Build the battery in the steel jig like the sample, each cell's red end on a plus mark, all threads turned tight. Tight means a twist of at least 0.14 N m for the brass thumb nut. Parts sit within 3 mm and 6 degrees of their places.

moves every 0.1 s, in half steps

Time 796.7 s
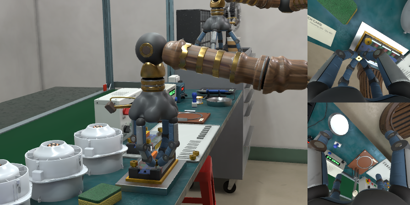C512 R573548744500600500468500405196t500390679i609500679m500609679r391500679e668489785 L496596509500600500418500557015t500517678i516499677m499482678r481500678e596541481

hold
L502500501
hold
Lt499493496
Lt499493496i487501493r512499494
L502498501500514500500t499493496
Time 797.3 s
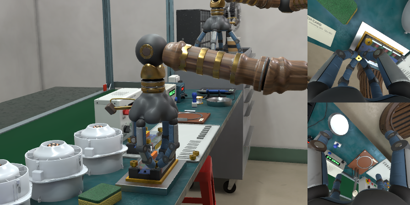C512 R573548744500600500468500405196t500390679i609500679m500609679r391500679e668489785 L496597509500600500418500557015t500517677i517500678m500482678r482499678e596542481

L502498501499554502500t499493496e495478490
L503498499499586502500t499493496m502512493
L503498499500596500500t499493496e492466486
L502498501500596500500t499493497r512498494
L502498501500596500500t499493496e491470487
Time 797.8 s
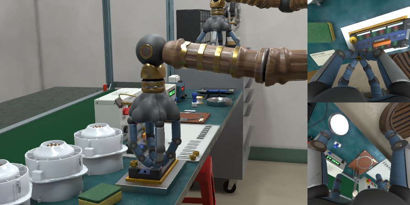C512 R573548744500600500468500405196t500390679i609500679m500609679r391500679e668489785 L496597509500600499488501599015t500517678i517499678m500483678r482500678e596535477

L502498501501598498500t499493496
L501498498501598498500t499493496e492470490
L501498498502596501500t499493497i487502493
L503498499502594501500t499493496m502511494e494472491
L503498499500594500500t499493496
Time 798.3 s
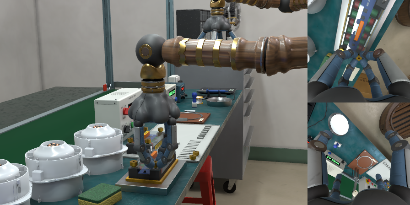C512 R573548744500600500468500405196t500390679i609500679m500609679r391500679e668489785 L496597509500600500573500569015t500518678i517500678m500483678r482500678e595527473

L503498499500594500500t498493496
L503498499500592500500t498493496e490476496
L501498498500592500500t498493496r512497494
L501498498500592500500t498493496e489476498
L503498499500592500500t498492496
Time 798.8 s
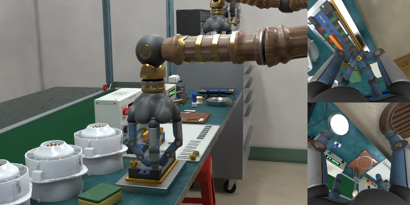C512 R573548744500600500468500405196t500390679i609500679m500609679r391500679e668489785 L496597509500600500600500495015t500518677i517500678m500483678r482499678e594520471

L500498500500592500500t498493496
L500498500500592500500t498493496e491478499
L503498499500594500500t498493496
L501498498500594500500t498493496
L500498500500592500500t498493497r511498494e493482500
